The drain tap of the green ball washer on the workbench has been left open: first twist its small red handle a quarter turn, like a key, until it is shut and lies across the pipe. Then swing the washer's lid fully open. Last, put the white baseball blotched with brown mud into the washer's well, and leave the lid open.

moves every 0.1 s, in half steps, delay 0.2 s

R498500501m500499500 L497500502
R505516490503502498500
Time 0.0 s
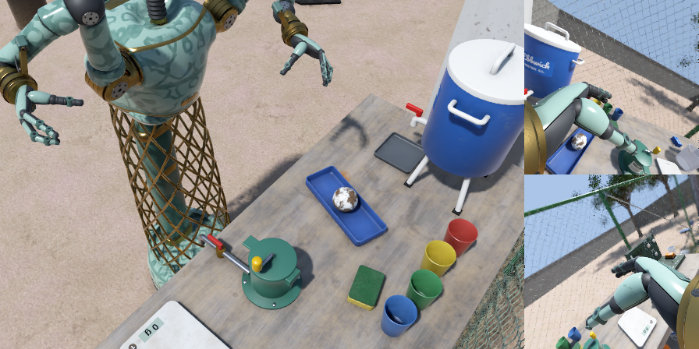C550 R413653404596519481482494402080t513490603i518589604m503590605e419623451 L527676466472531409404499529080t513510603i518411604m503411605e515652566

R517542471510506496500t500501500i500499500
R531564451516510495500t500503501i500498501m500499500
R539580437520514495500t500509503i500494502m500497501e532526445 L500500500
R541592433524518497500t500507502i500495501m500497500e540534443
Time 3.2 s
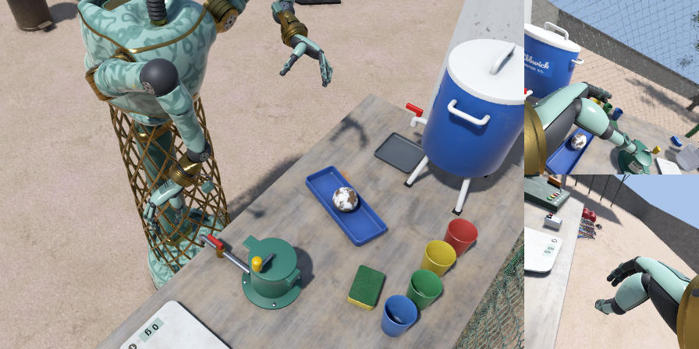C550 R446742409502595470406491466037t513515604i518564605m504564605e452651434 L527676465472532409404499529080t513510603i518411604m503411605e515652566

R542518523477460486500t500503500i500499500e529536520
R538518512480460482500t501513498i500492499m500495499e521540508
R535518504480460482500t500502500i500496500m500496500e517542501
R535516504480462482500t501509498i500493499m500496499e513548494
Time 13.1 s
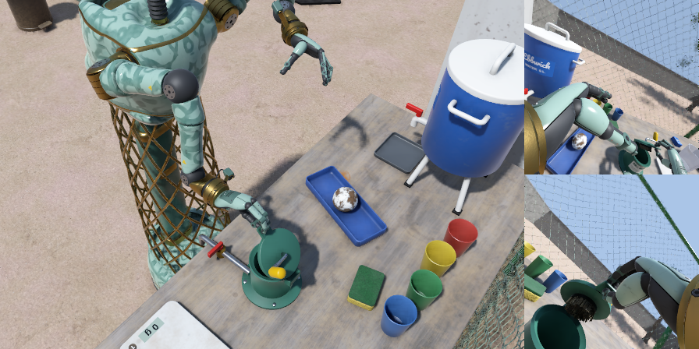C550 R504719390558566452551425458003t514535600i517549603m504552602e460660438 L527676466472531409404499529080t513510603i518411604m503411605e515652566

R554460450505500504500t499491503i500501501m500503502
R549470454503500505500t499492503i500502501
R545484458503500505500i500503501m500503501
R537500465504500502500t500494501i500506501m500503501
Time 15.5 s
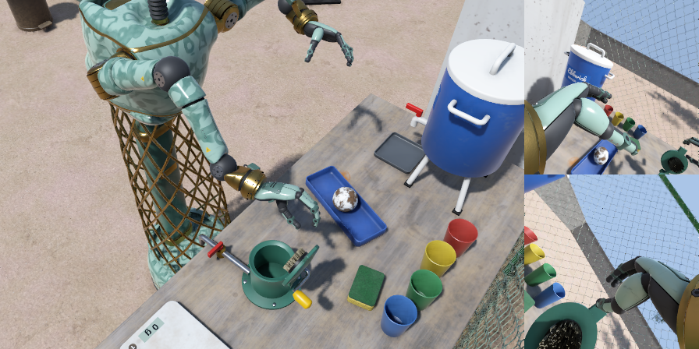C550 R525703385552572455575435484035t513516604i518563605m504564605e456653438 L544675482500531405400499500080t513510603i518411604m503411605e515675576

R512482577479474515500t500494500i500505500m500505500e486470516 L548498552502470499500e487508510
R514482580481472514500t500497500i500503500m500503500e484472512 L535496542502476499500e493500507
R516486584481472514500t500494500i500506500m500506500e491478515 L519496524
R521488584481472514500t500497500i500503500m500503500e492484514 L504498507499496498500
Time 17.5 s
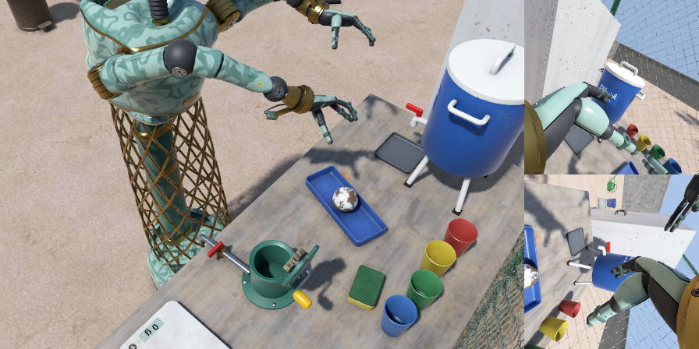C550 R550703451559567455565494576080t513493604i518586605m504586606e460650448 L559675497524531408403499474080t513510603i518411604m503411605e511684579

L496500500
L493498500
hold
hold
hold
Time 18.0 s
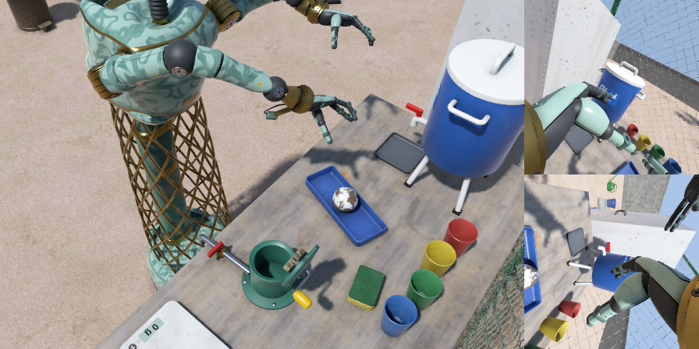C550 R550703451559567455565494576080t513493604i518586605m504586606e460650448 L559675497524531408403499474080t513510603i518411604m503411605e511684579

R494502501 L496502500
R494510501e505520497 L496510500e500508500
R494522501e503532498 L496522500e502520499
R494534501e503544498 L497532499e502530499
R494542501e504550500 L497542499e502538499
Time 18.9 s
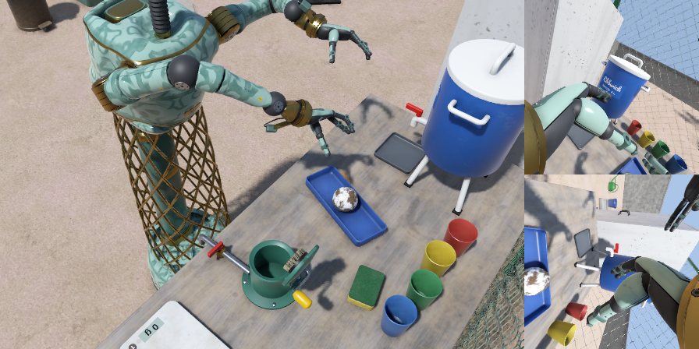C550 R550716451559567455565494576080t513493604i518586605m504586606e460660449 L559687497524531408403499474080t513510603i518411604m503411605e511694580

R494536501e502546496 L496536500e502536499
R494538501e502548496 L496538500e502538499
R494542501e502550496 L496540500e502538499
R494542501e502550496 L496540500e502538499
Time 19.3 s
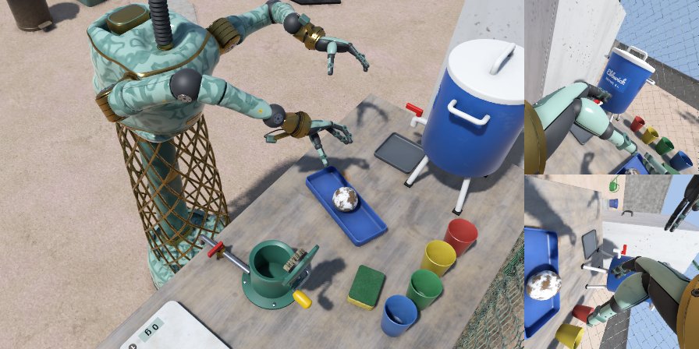C550 R550725451559567455565494576080t513493604i518586605m504586606e461669449 L559696497524531408403499474080t513510603i518411604m503411605e511703580

R494540501e502548496 L497540499e503540498
R494538501e502548496 L497538499e503538498
R494540501e502550496 L496540500e502538499
R494544501e503550498 L496542500e502542499
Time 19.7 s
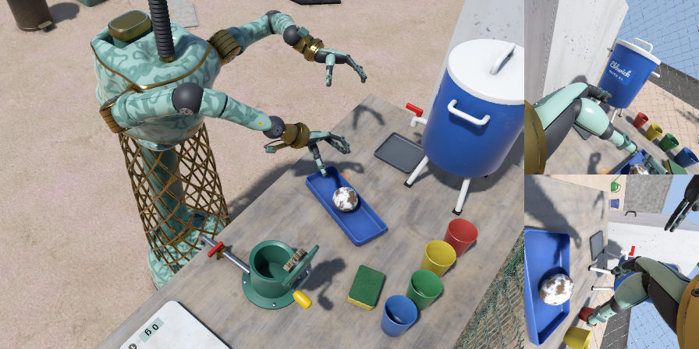C550 R550734451559567455565494576080t513493604i518586605m504586606e461679449 L559705497524531408403499474080t513510603i518411604m503411605e511712580

R494542501e503550498 L496540500e502540499
R494542501e502550496 L496540500e502540499
R494536501e501548495 L496536500e503538498
R494528501e499544491 L497526499e505532497
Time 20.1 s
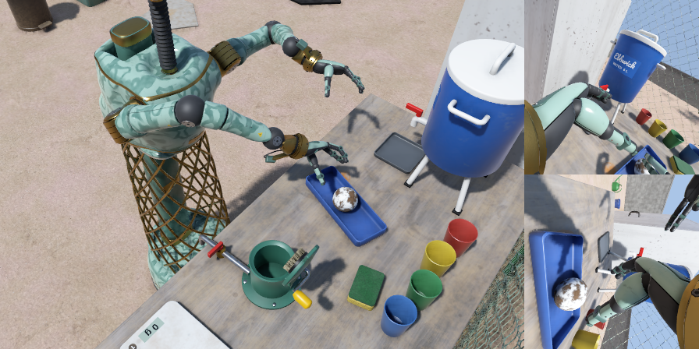C550 R550743451559567455565494576080t513493604i518586605m504586606e461688449 L559714497524531408403499474080t513510603i518411604m503411605e511722580

R494516501e500530493 L497514499e503518498
L496504500
hold
hold
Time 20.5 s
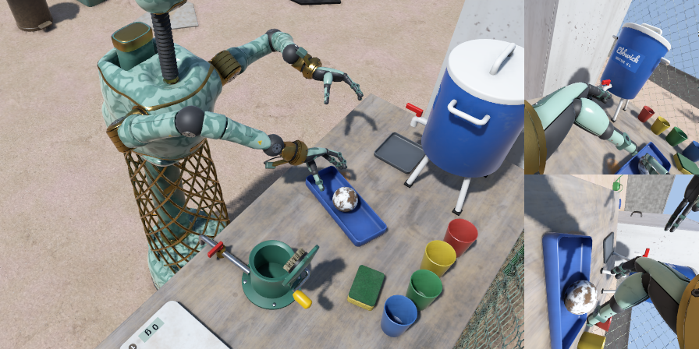C550 R550748451559567455565494576080t513493604i518586605m504586606e460695448 L559719497524531408403499474080t513510603i518411604m503411605e511729579

hold
hold
R510524489
R525544480
R528548476
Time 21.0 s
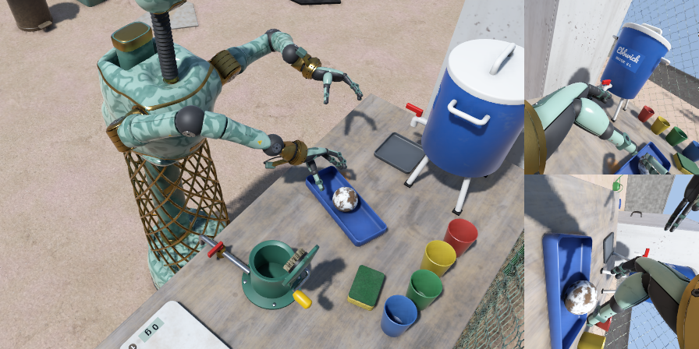C550 R550748451559567455565494576080t513493604i518586605m504586606e460695448 L558719497524531408403499474080t513510603i518411604m503411605e511729579

R525542475t500504500i500496500m500497500
R520534479t500505500m500496500
R512528485t500505500i500496500m500496500
R503516493t499504500i500496500m500496500
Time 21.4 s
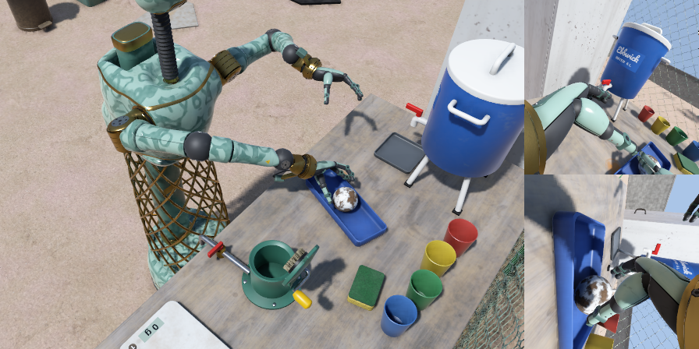C550 R557758446559567455565494576079t513494605i518585606m504586606e464713442 L559720497524531408403499474080t513510603i518411604m503411605e511729579

Rt499505500i500496500m500496500
Ri500496500m500496500
Rt500499500i500501500m500495500
Rt500499500m500495500
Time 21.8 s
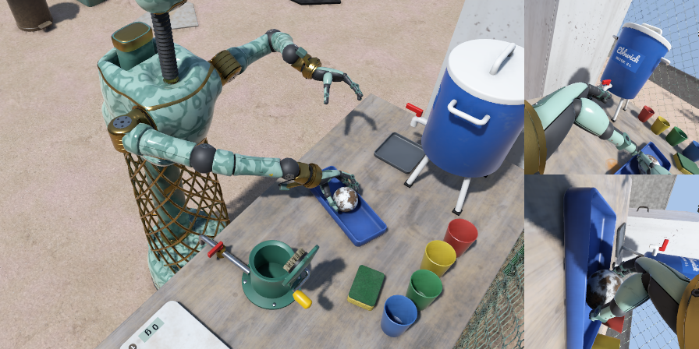C550 R559762443559567455565494576068t513500605i518579605m504581606e466722443 L558719497524531408403499474080t513510603i518411604m503411605e511729579

Rm500495500
Rt500505501i500497501m500499500
Rt500514501i500491501m500498500
Rt501522499i499486500m500495499
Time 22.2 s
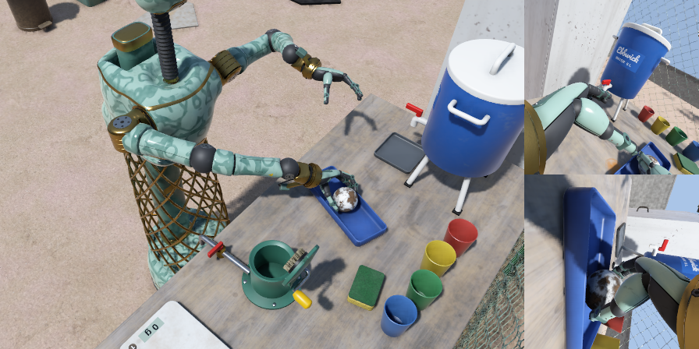C550 R559762443559567455565494576067t513499604i518580605m504576606e466722443 L558720497524531408403499474080t513510603i518411604m503411605e511729579

Rt501522499i499487500m500493499
Ri499487500
Ri500486500m500493499
R486486499500502500500
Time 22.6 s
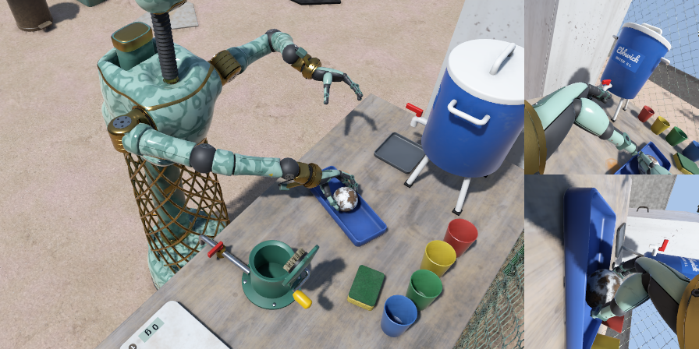C550 R559762443559567455565494576061t513503605i518578606m503576605e466722443 L559720497524531408403499474080t513510603i518411604m503411605e511729579

R475462494501504502500
R461444482503504505500
R446436470503504505500
R434438458503504505500
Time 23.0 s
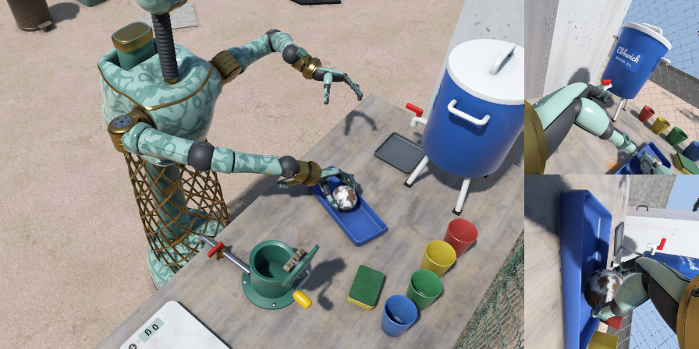C550 R558758442558567454566494575060t513503605i518577606m503575605e464717441 L559720497524531408403499474080t513510603i518411604m503411605e511729580

R429442449503506505500
R427450446503506505500
R428456443503504505500
R427460439503504505500
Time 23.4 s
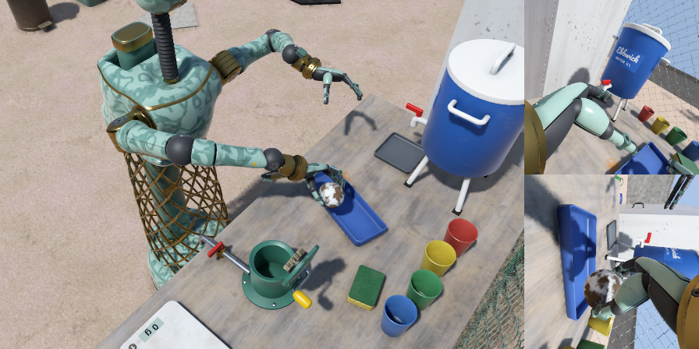C550 R545745433554571454569495573060t513503605i518577606m503575605e453701432 L558719497524531408403499474080t513510603i518411604m503411605e511729579

R428464436501504506500
R427468434500504504500
R428472432502504503500
R430478428503504505500
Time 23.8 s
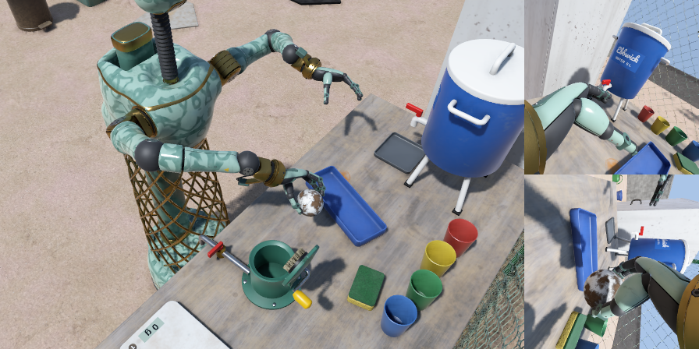C550 R530736420549574454571496570060t513503605i518576606m503575605e438696422 L558720497524531408403499474080t513510603i518411604m503411605e511729580

R432484424501506506500
R438492421501506506500
R445504418504506507500
R463518429504506507500
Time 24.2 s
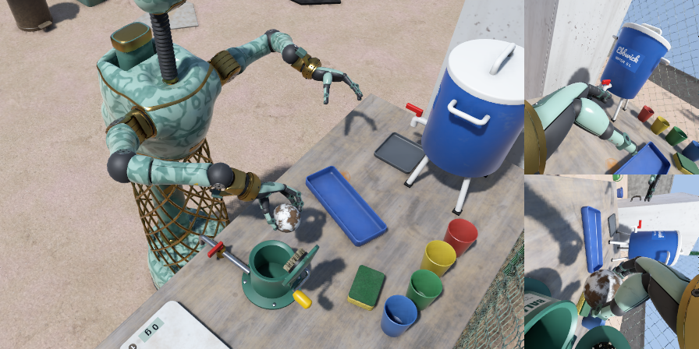C550 R515731404545576454574497568060t513503605i518576606m503575605e425698416 L558719497524531408403499474080t513510603i518411604m503411605e511729580

R487532447501506506500
R497538469500506504500
R498536489
R497532499
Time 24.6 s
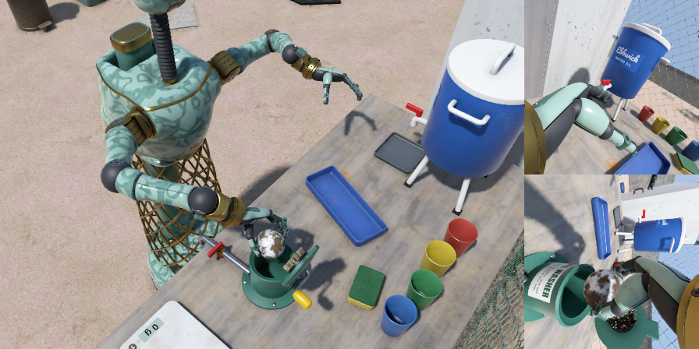C550 R507735388540579454576499565060t513503605i518576606m503575605e424703413 L558719497524531408403499474080t513510603i518411604m503411605e511729580

R497530502500500500500
R495524503
R497512502
hold
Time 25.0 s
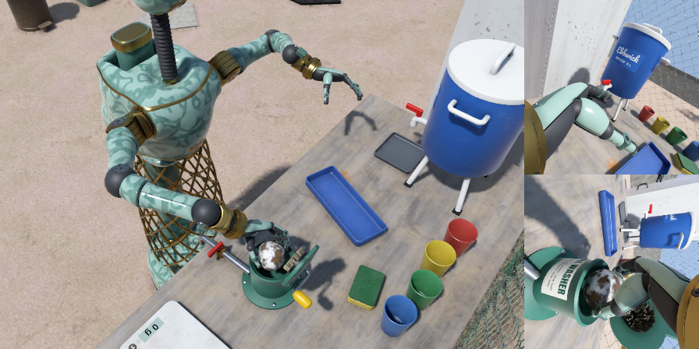C550 R508743387538580454577500564060t513503605i518576606m503575605e424706412 L558720497524531408403499474080t513510603i518411604m503411605e511729580

hold
hold
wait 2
R495498503
hold
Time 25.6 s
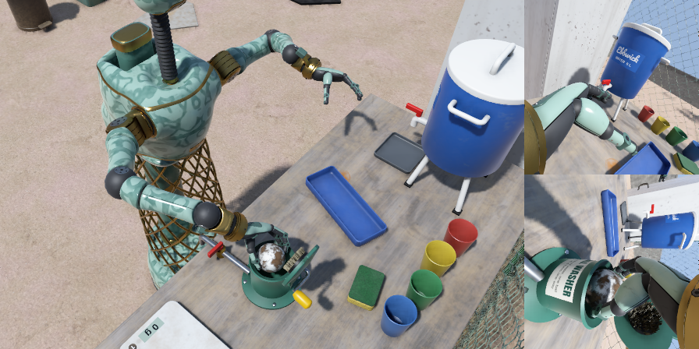C550 R508744387538580454577500564060t513503605i518576606m503575605e424707412 L558720497524531408403499474080t513510603i518411604m503411605e511729580

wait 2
Rt500510500i499494500m500497500
Rt501500500i500499500m500499500
Rt500498500i500501500m500502500
Rt500498500i500503500m500503500
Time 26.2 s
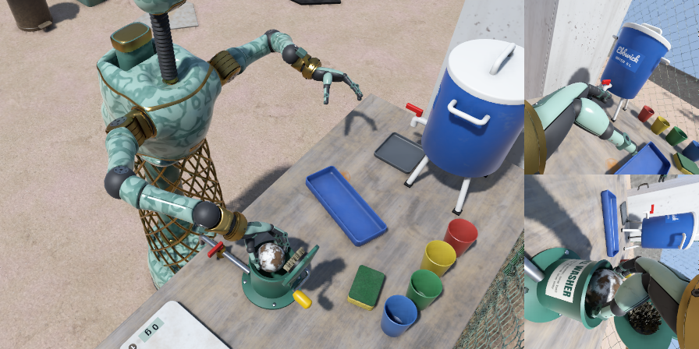C550 R508744387538580454577500564060t513503605i518577606m503575605e424707412 L558720497524531408403499474080t513510603i518411604m503411605e511729580

Rt499497500i500504500m500504500
Rt499494500i500506500m500508500
Ri500504500
Rt500493499i500505499
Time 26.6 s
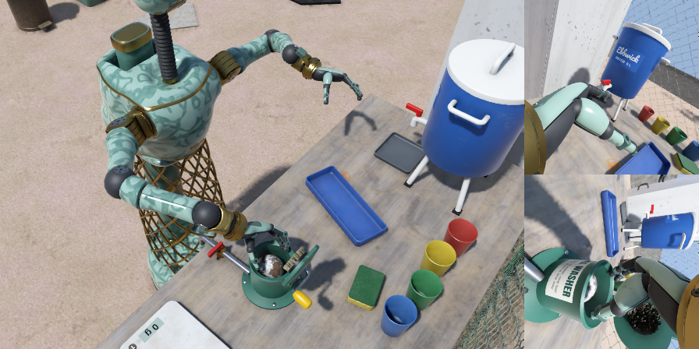C550 R508744387538580454577500564066t513500605i518580606m503578605e424707412 L558720497524531408403499474080t513510603i518411604m503411605e511729580

Rt501492499i500506499
Rt501492498i500507498
R491490505t502490497i500508498m500501500
R483468515t502490497i501509497
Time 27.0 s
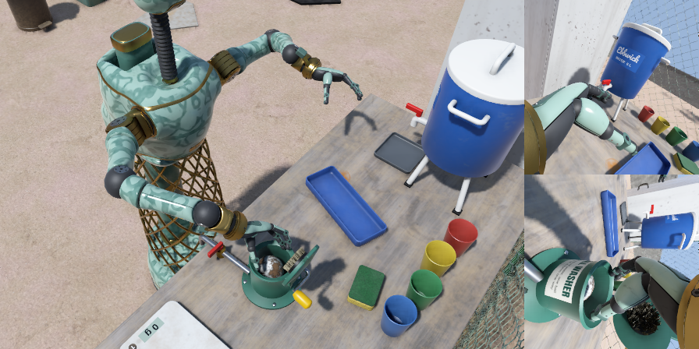C550 R508744387538580454577500564071t512499605i517580606m503584605e424707412 L558720497524531408403499474080t513510603i518411604m503411605e511729580

R473448526t501495498i501508497m500501500
R460438531502504496500t500501500i500503499m500501500
R448432534506508494500m500502500
R438432533506510491500t500502501i500501500e436484506
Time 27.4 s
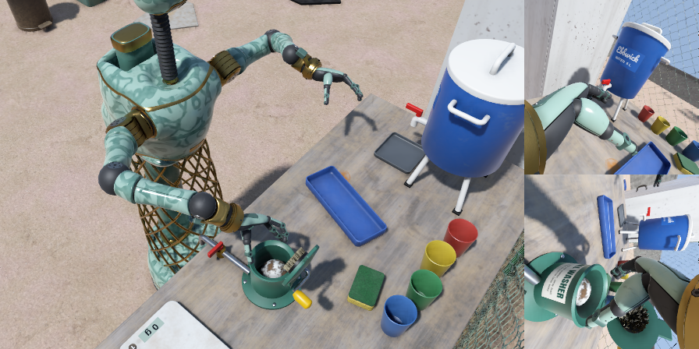C550 R505737390538580454577500564080t513490603i518585605m503585605e420703413 L559720497524531408403499474080t513510603i518411604m503411605e511729580

R432436530506510491500t500500501
R432440527508512490500
R441448527506510491500i500501499m500501500
R454458521506508494500i500501500
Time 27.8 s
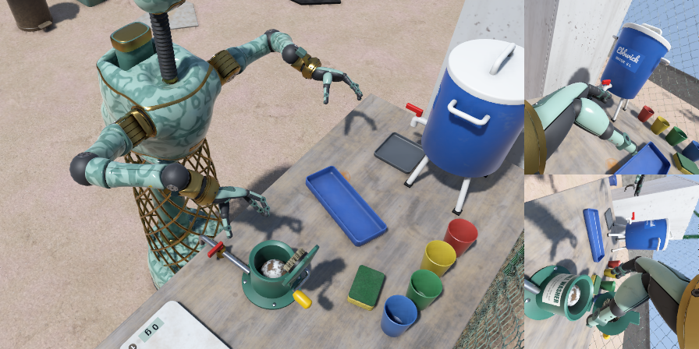C550 R492722397540579454581493558080t513492604i518586605m503587605e405698415 L558719497524531408403499474080t513510603i518411604m503411605e511729580

R471474513505506497500
R487490506502502499500
hold
hold
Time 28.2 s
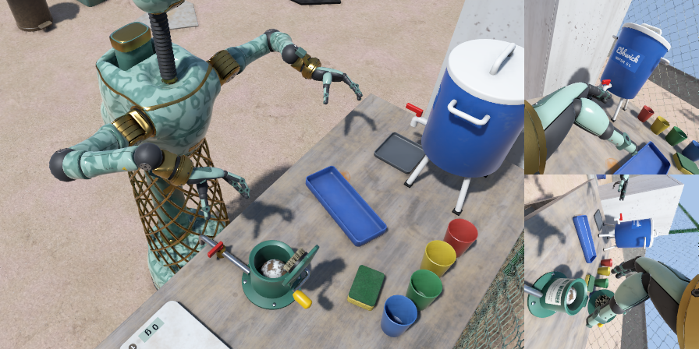C550 R482713402541579455584486552080t513492604i518588605m503587605e396698417 L558719497524531408403499474080t513510603i518411604m503411605e511729580

hold
hold
hold
hold
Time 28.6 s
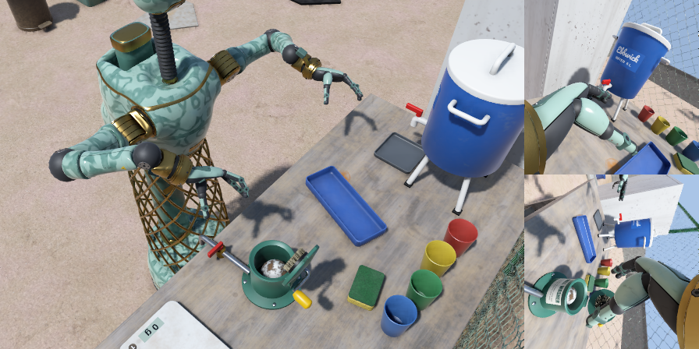C550 R482713402541579455584486552080t513492604i518587605m503587605e395698417 L558720497524531408403499474080t513510603i518411604m503411605e511729580

hold
hold
hold
hold
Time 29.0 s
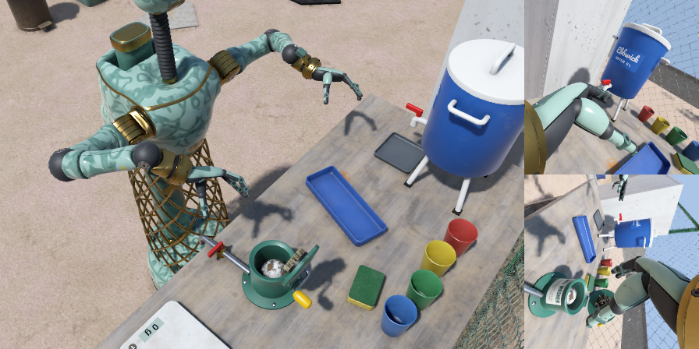C550 R482713402541579455584486552080t513491604i518587605m503587605e395698417 L558719497524531408403499474080t513510603i518411604m503411605e511729580

hold
hold
hold
hold
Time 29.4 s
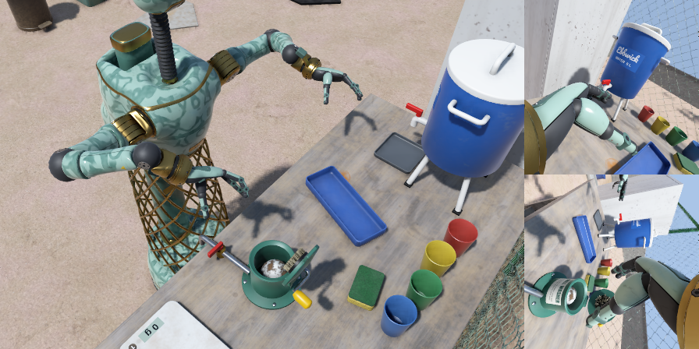C550 R482713402541579455584486552080t513491604i518587605m503587605e395698417 L558720497524531408403499474080t513510603i518411604m503411605e511729580

done
